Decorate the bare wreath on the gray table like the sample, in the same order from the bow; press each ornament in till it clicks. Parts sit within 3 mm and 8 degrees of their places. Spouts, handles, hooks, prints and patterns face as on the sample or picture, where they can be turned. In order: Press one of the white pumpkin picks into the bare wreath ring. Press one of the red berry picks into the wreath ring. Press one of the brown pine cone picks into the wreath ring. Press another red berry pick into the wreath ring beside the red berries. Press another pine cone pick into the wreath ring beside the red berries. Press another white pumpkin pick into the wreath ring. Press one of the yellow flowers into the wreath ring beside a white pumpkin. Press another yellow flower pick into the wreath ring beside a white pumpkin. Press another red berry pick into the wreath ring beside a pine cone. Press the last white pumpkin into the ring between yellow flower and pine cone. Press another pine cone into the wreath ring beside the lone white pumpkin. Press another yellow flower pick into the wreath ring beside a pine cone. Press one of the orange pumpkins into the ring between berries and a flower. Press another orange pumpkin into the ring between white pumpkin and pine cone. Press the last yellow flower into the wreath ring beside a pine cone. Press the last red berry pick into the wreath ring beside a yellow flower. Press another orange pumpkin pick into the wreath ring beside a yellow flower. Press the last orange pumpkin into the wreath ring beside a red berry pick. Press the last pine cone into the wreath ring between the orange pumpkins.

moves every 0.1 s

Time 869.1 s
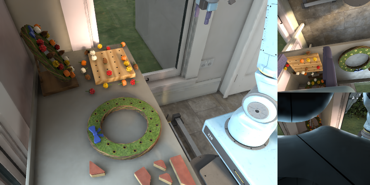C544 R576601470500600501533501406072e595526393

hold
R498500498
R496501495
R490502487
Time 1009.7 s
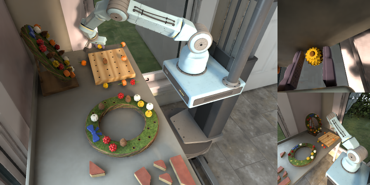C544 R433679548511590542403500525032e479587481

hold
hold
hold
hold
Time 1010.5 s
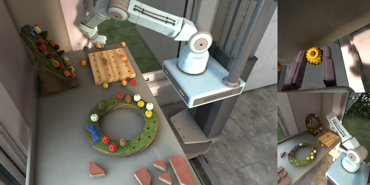C544 R434676548511590542403500525029e479586480

R504475480
R507475464497499500500
R509479451492498500500
R510483443488497499500
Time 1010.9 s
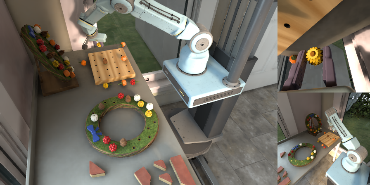C544 R436666530510593536403501523029e485575472

R511486441485496498500
R511490440482495499500e520470500
R511491442481495499500e519473505
R511491441480494499500e517477507
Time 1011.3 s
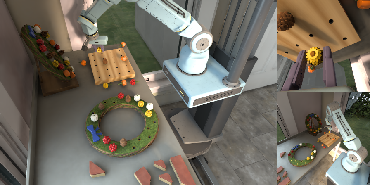C544 R441661505509599512401508514029e494562470

R510493441479494499500
R510494442479494499500
R510494444479493499500
R511494443478493498500
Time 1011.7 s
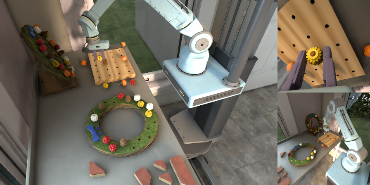C544 R445659483510598486401511503029e499555473

R511495444478494498500
R510496444478494499500
R510496445477494499500
R510497444476493499500
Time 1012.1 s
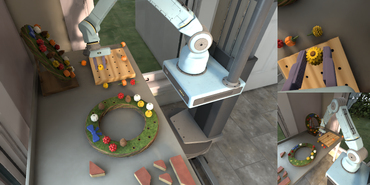C544 R450657456516587453401512489029e500554476

R510497445477493499500
R510498445477493499500
R511500446477494499500
R510502448477494499500
